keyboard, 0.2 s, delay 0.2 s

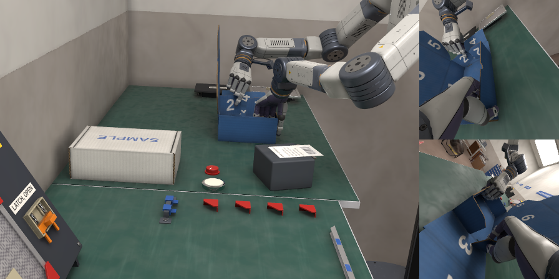R 112 469 1742, -31 92 -23, 11 -21 -97, 0, tips 8 44 121, 17 53 126, 6 45 63, -10 43 56, -22 42 51. L 217 487 1503, 2 100 -9, 31 -9 -95, 18, tips 22 -33 124, 19 -67 125, 4 -65 125, -12 -67 122, -28 -67 110. Camera 520, 2 33 94, 100 -5 0

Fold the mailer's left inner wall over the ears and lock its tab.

L> z42 thumb -1 5 -1 index 1 -3 0 middle 0 -2 0 ring 0 -8 0
